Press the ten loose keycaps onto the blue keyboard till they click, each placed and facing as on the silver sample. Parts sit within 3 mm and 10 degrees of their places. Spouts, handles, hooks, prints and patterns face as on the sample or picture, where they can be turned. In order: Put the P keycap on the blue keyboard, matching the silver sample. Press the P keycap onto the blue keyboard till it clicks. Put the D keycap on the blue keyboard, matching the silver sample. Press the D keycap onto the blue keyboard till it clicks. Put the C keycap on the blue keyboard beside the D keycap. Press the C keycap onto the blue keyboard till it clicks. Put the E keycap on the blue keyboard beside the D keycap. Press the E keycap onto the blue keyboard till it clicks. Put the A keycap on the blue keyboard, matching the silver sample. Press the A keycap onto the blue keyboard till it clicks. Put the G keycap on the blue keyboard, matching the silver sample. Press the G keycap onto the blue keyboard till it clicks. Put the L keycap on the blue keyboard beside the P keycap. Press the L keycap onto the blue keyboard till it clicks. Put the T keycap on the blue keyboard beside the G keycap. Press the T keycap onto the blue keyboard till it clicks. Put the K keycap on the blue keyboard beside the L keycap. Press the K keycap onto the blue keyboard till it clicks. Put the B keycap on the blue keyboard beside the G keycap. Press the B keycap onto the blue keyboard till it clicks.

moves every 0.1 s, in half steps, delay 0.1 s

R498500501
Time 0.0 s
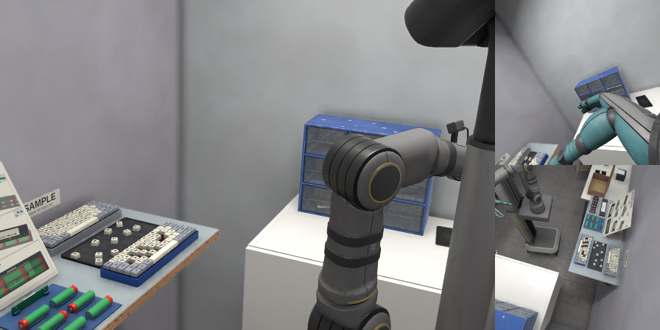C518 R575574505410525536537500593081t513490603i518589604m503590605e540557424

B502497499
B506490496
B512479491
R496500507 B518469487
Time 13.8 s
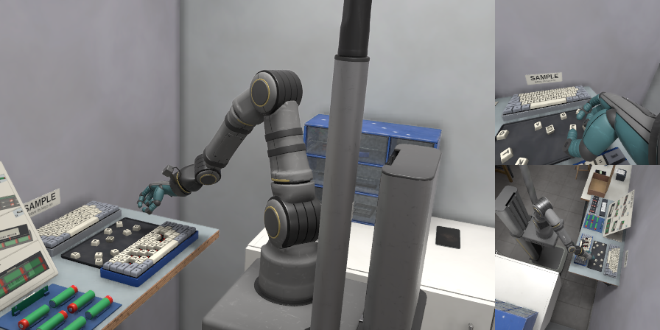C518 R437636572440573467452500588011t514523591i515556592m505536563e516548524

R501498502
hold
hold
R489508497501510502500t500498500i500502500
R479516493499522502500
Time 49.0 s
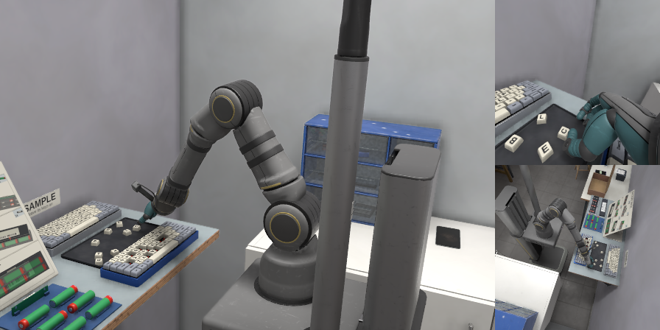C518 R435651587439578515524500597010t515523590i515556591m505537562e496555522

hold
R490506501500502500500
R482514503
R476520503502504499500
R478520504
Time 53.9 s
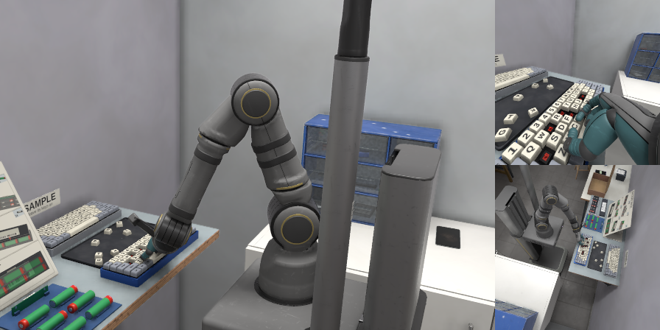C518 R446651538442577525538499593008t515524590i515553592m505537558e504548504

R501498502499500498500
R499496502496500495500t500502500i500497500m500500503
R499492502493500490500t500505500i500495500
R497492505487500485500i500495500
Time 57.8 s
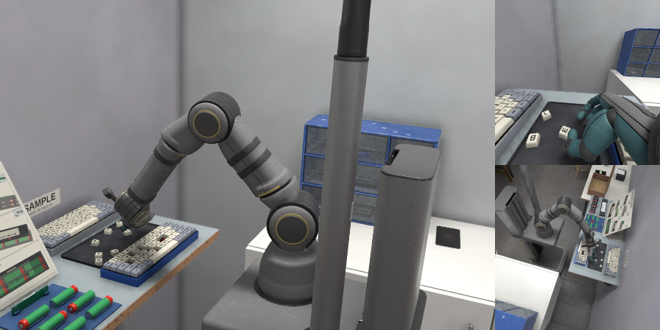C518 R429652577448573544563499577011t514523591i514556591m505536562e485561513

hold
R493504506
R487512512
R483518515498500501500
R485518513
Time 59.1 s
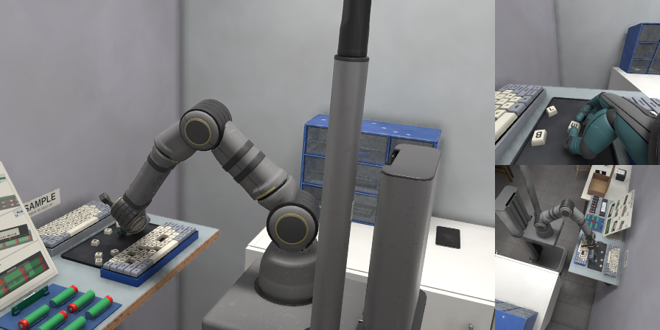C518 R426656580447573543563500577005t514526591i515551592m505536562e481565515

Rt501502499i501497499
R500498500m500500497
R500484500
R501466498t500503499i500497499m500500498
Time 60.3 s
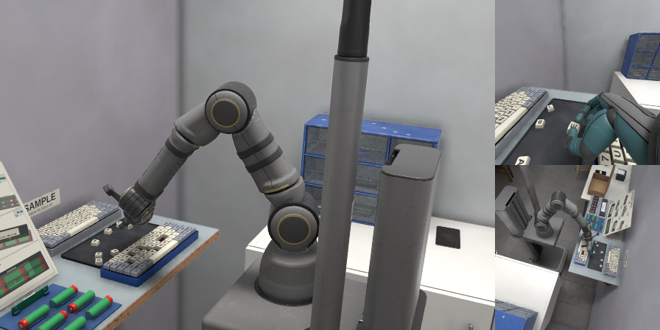C518 R431644560442573536553500585005t515526591i515550592m505536558e496552507

R525504406500484500500
R524506416500484500500
R517512437499486498500
R513516457498490499500
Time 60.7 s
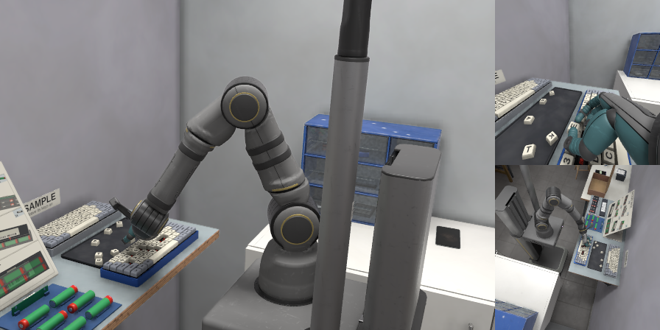C518 R436645543438573530544500590005t515526591i515550592m505536558e501550504

R506516477
R502514491
R500508500500500500500
hold
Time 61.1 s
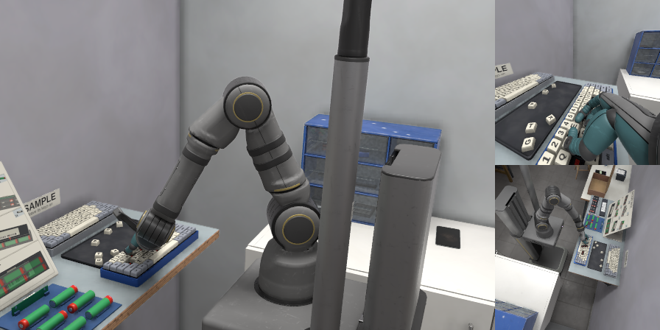C518 R437648538438573527541501591005t515526591i515550592m505536558e500550503

R501500502
hold
hold
R499502502500492500500
R499506504500486500500
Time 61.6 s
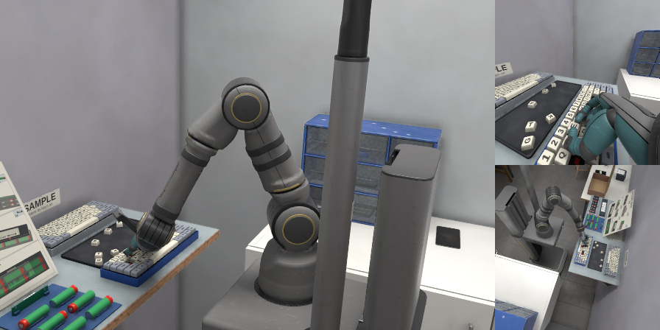C518 R437648538437573527540500592005t515526591i515550592m505536558e500550503

R501508504498486501500
R502510501
R501508502
R501506502t500502499
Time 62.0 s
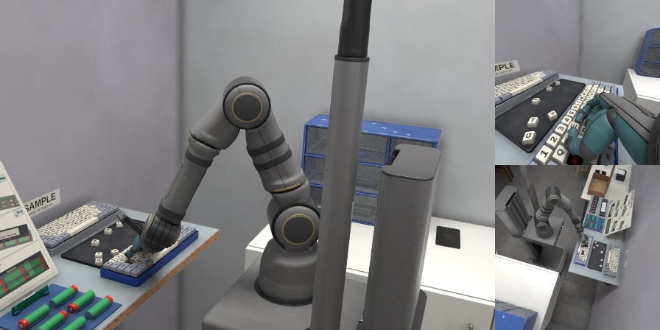C518 R437650538436573522534501594005t515526591i515550592m505536558e500550503

Rt500501500i500499500
Rt500499500i500501500
Rt500498500i500502500
Rt500497500i500503500
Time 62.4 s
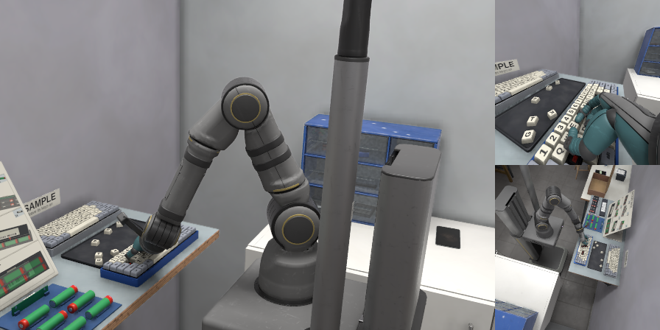C518 R437650538436573522534501594005t515525591i515550592m505536558e500550503

Rt500499500i500503500m500500502
Rt500501500m500500503
R499498502499500496500m500500503
R499496502496500493500t500503500i500496500m500500503
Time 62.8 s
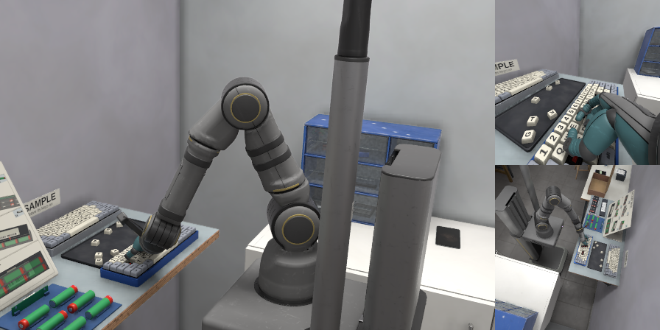C518 R437650538436574522534501594008t515525591i515553592m505536561e500550503

R497492503491500484500t500505500i500494500
R497492503490500478500
R495492504487500475500i501494500
R495496504488500479500t500502499i501494499
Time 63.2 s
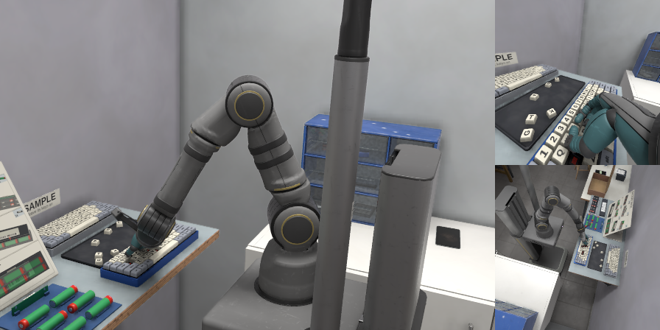C518 R437649539445582518534503594000t515529591i515547592m505536562e502549505

R497500503491500484500t500503500
Rt500503500
R501504502t500504500
R501506502t500504500i500499500
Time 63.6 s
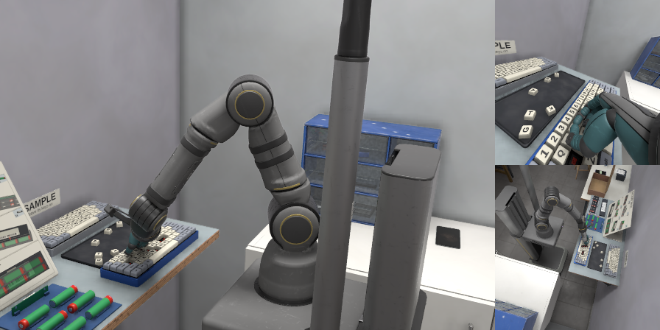C518 R437650539451586514535504594000t515532591i516543592m505536562e502549505

R501510502t500505500
R498510501t500501499i500498499m500500499
R500510500t500502498i500496498m500500498
R501512502i501496498m500500497
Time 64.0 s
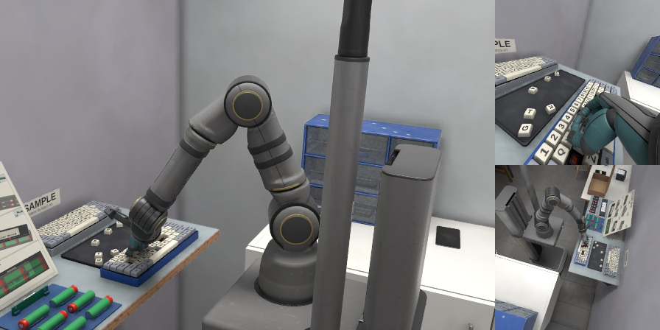C518 R437651539451586515535504594000t515534590i516543591m505536561e501550505

R501512502
R498510501499500498500m500500498
Rm500500498
R498508501
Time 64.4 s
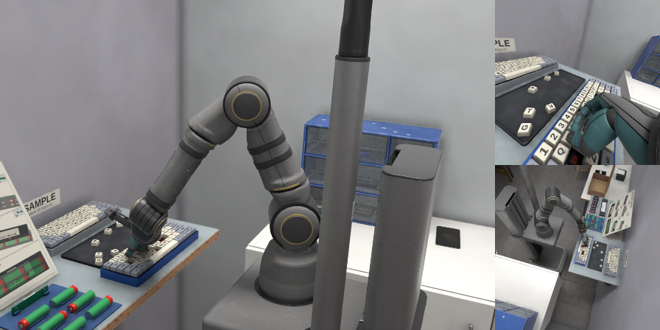C518 R437651539452586515535503594000t516533590i517542591m506536559e501550505

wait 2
R498498501
R498490501i500498500
R498480501t499499500i500502500m500500501
R499476504t500494500i499508500m500500503
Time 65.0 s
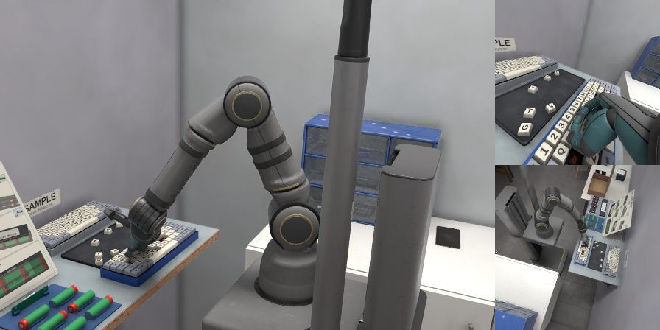C518 R436650539452587514535504594000t515533590i516542592m506536558e502549505

R488480516501496502500t500490500i498513500m500500504
R471486531502492506500
R445488555505486509500
R426490577508482512500
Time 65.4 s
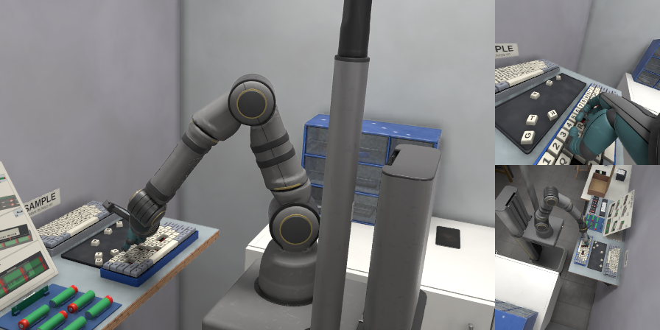C518 R433647542450585513531504595008t515524590i515555591m506536562e502549507

R414500591509478516500
R414514591507478517500
R430526574506482513500
R450530552505488511500
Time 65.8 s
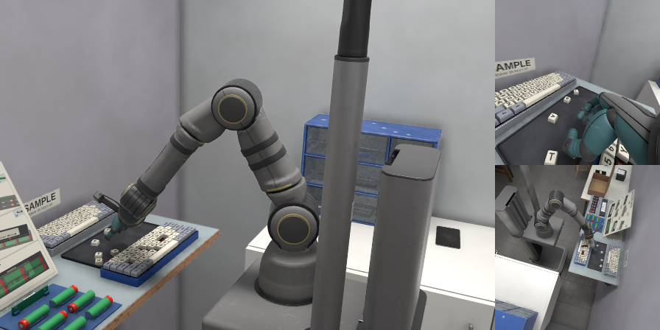C518 R418648557441580510519501598010t515523590i514556592m506536562e492555511

R473522529502492508500
R489510512501496504500
hold
hold
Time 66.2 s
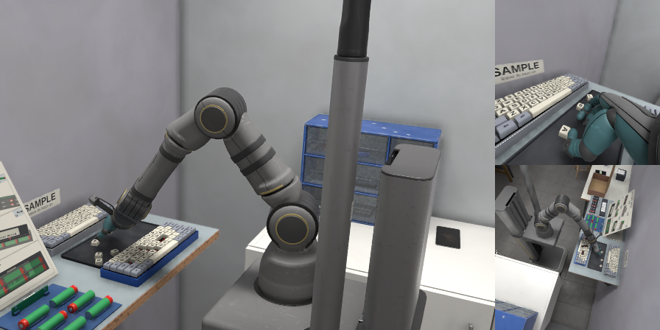C518 R413651562438578509514500599010t515523590i514556592m506536562e488558512

R493506504
R483514505
R479520506e474520497
R480520504
